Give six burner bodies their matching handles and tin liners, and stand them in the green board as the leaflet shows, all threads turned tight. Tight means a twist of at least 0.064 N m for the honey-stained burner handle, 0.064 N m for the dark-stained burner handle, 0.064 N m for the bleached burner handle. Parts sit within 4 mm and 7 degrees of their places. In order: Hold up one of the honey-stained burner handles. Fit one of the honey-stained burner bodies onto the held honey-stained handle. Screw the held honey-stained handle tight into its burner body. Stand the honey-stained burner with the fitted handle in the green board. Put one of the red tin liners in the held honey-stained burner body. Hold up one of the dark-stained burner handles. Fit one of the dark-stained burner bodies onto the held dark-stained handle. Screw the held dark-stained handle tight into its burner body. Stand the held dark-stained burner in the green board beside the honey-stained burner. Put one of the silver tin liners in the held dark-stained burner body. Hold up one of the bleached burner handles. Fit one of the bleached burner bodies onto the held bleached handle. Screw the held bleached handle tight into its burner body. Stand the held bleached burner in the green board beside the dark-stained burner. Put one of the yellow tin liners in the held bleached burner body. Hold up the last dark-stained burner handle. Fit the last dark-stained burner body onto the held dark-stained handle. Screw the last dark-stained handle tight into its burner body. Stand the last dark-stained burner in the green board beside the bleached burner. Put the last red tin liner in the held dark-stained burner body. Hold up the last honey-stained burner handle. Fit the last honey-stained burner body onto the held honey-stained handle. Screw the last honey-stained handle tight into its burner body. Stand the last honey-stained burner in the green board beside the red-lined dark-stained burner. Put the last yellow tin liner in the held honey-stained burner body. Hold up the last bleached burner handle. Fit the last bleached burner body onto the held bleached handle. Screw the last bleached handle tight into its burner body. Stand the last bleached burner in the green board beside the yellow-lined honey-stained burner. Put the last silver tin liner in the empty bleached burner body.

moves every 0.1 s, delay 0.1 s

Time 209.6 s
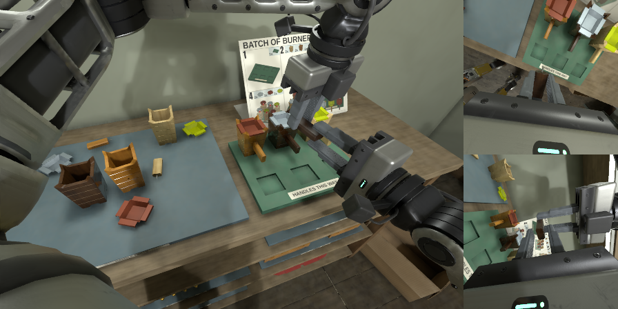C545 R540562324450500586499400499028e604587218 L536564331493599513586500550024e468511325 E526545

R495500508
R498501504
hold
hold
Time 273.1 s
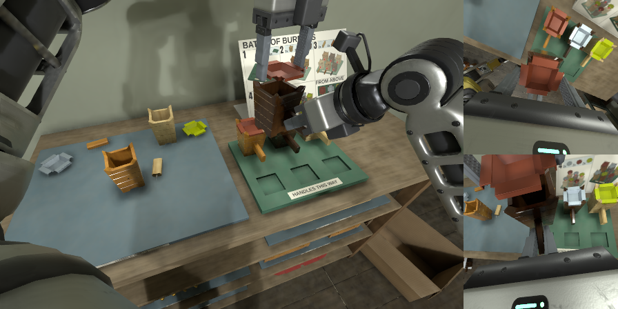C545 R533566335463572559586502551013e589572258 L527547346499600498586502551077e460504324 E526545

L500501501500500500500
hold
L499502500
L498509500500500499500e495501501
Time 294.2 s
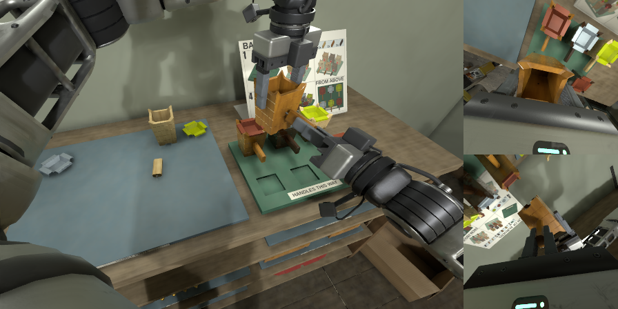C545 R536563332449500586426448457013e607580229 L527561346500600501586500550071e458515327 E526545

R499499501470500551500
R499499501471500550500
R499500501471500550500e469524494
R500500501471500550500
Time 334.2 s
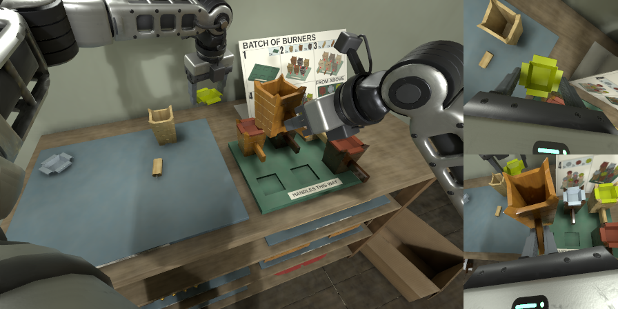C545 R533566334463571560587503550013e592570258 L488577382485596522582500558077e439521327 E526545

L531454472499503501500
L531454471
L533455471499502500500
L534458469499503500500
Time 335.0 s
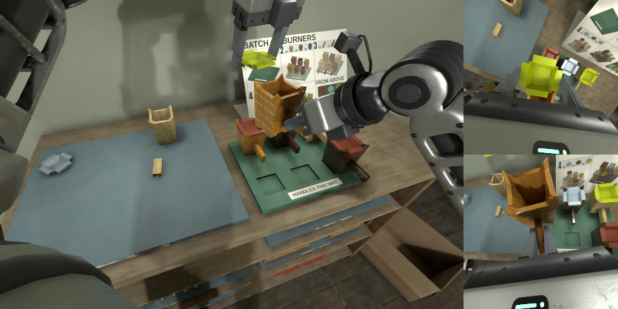C545 R533566334463571560587502550013e592570258 L517544356485597522586501552077e455503323 E526545

L526506476
L516512485
L508510493
hold
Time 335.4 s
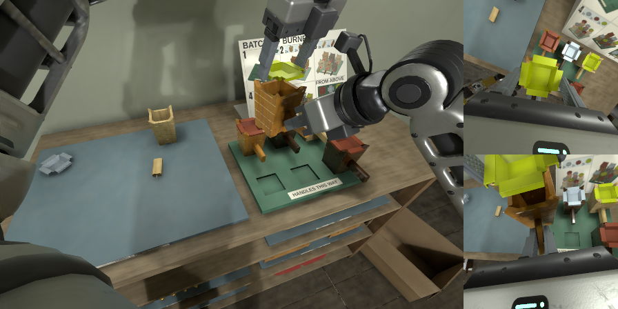C545 R533566334463571560587503550013e592570258 L527546346486597521586502551077e464502322 E526545

hold
hold
L499508500500501500500
L499516500500501499500
L499517500
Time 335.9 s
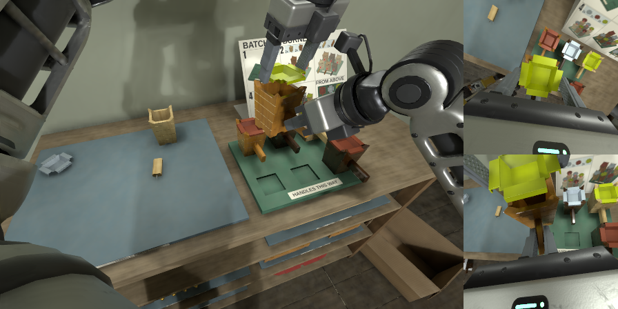C545 R533566334463571560587502550013e592570258 L527548346486597521587502550077e464502322 E526545

L499513499
L500509499
L500507500
hold
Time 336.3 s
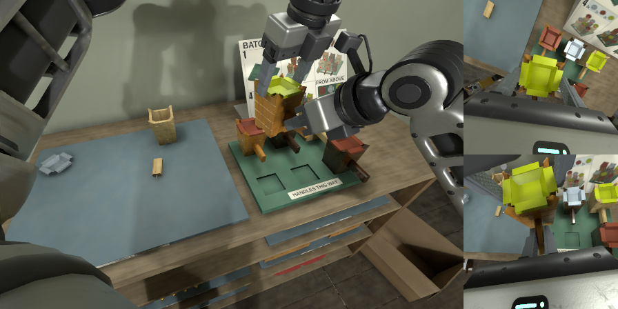C545 R533566334463571560587503550013e592570258 L527554346487597521587501550077e463505324 E526545

L500501500
hold
hold
L500500500500500500515
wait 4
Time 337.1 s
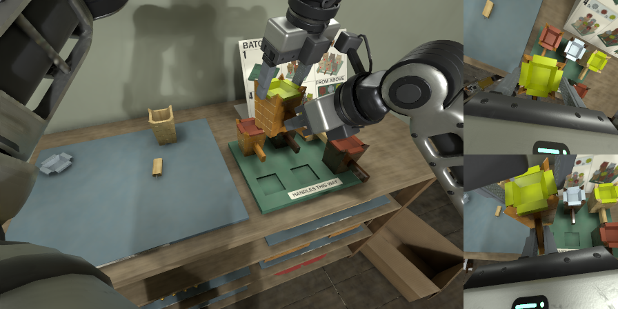C545 R534566334463571560587503550013e592570258 L527555346487597521587501550077e463506324 E526545

hold
hold
hold
L500493499
L501482496
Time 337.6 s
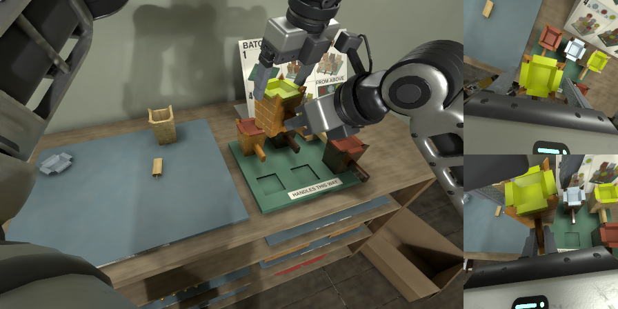C545 R533566334463571560587502550013e592570258 L527555346487597521587501550092e463505324 E526545

L491478495499501500500
L472484497498503500500
R504505500 L453492501498504499460
R512513500500502500500 L443500503497504499460
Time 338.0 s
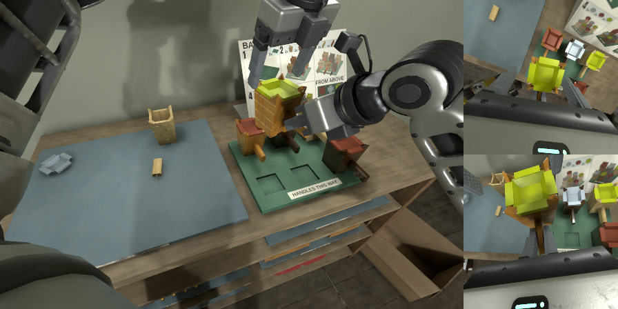C545 R534566334463571560586503550013e593570257 L519547345488597520588502547090e452503323 E526545

R522524500501504500500 L441507503496504499471e441510495
R529535499501506500500 L442515502495505499500e442513491
R533543499501507500500 L443523502495506499500e444521489
R535546499501508500500 L445529502496506499500e448526486
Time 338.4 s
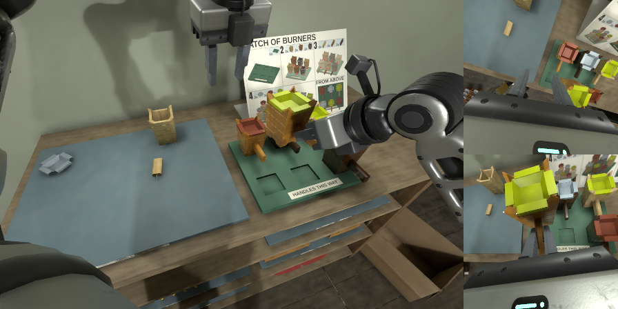C545 R542576334466571562589502545013e596575250 L497550346491598516591502542046e433507321 E526545

R534545500501508499500 L449535503496506499500e453527483
R531542499501507499500 L452538502495506499500e457527480
R523538499500505500500 L453540502495506499500e462525478
R514533499500503500500 L454541502496506499500
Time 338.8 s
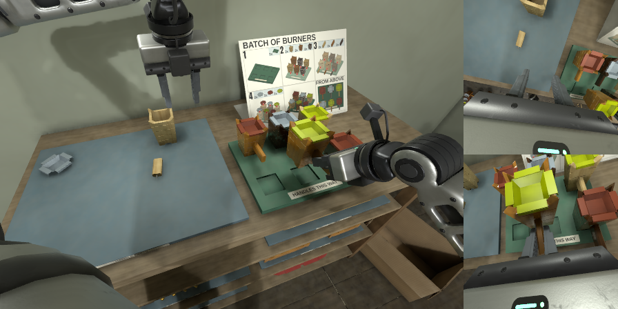C545 R557597334475570567594501535013e600584235 L473566347495599510595502532046e408521312 E526545

R506522500 L457543502496505498500
R502510500 L462547501496505498500
L469552501496505498500
R500499500500501500500 L477555501497505499500
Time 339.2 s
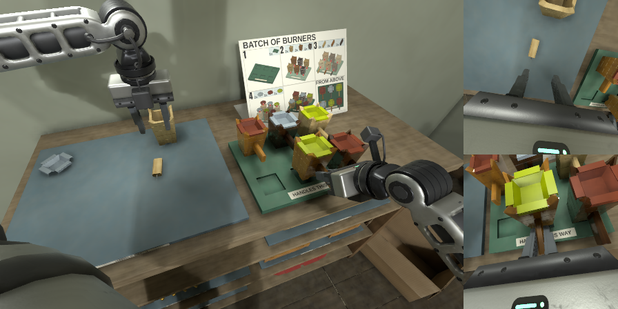C545 R560605334476570567594501533013e600585233 L457583348498600504597501525046e399528304 E526545

L485553501498504499500
L493547500498503499500
L497533500
L500515500
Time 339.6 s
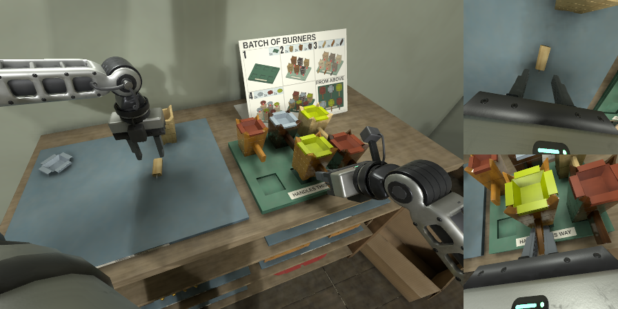C545 R560605334477570567595501532013e599585233 L450605348500600500598500519046e397533302 E526545

hold
L500499499
hold
R500502500
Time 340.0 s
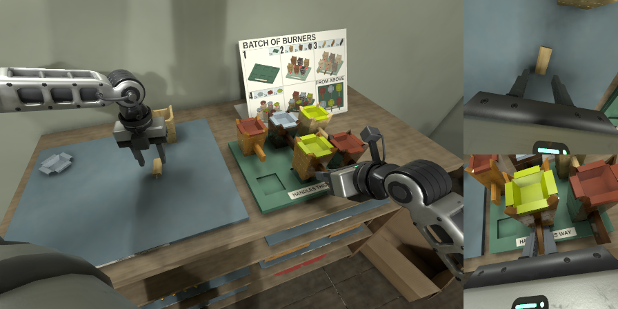C545 R560605334476570567595501532013e599585233 L450609348500600500598500519046e398533303 E526545

R501505499501499501500
R501508499 L500505500
R501509499500500501500 L500515499
R500509499 L500522499
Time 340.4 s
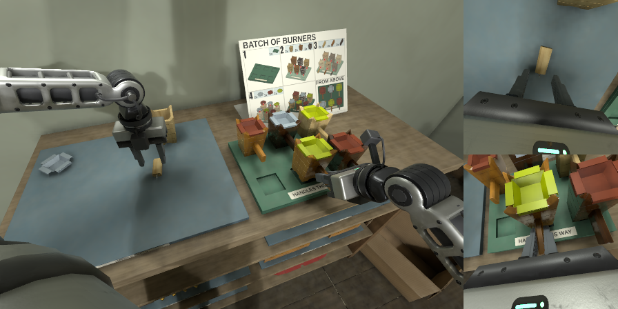C545 R560607334475570567594501533013e599586232 L450610348500600500598500519046e398533303 E526545

R499507500 L500521499e504500506
R500505500 L500516500500500499500
R500503500 L500511501
L500507500
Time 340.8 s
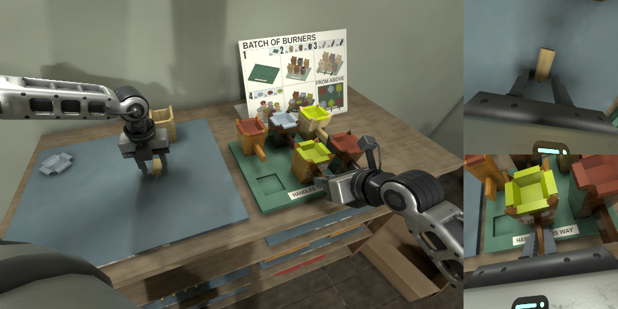C545 R560610334475570567594502533013e599587231 L450619348500600500598500519046e399534305 E526545

hold
hold
L500500499500500500460
L500500500500500500460
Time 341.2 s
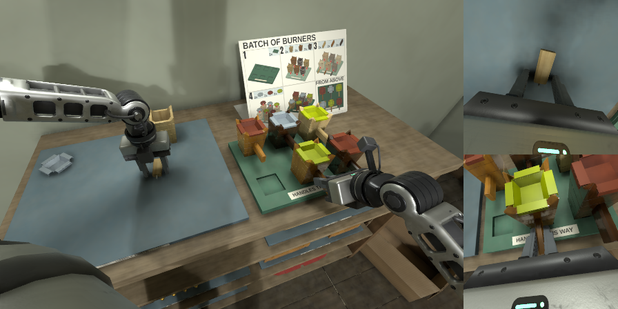C545 R560611334475570567594502533013e599587231 L450620348501600500598499519046e400534305 E526545

L500500500500500500460
L500500500500500500490
L500500500500500500490
L500500500500500500490
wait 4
R500501500500500500523
hold
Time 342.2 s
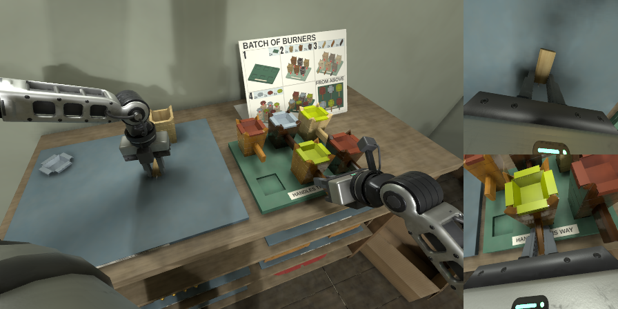C545 R560611334475570567594502533013e599587231 L450620347501600500598499519024e400534305 E526545

hold
hold
R501490496502498499500 L503491500500496500500
R503473488507495498500 L508475499500490500500
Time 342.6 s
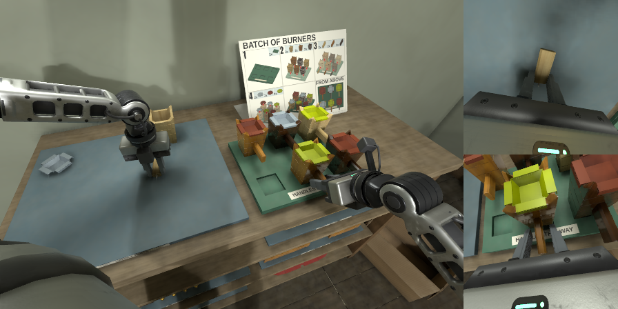C545 R560611334475569567594502533036e599587230 L450620347501600500598500519024e400534305 E526545

R500460483517489494500 L519462496500479500500
R492457483529482488500 L531456493500465500500
R486459486536477482500 L539456493500455500500
R484461487538476477500 L541457493500451500500e518486517
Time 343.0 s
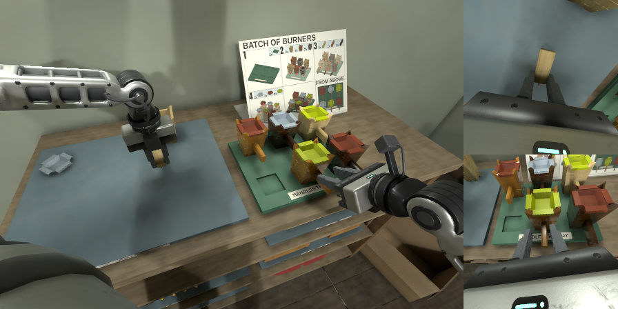C545 R560596328470554578587483545036e605585222 L458606346501600501588499548024e400532306 E526545

R484463487538478474500 L541458492500449500500e522483519
R484465486537480471500 L539459492500448500500e523482518
R484465486536484468500 L537461492500448500500
R483464486535488466500 L536463494500448500500
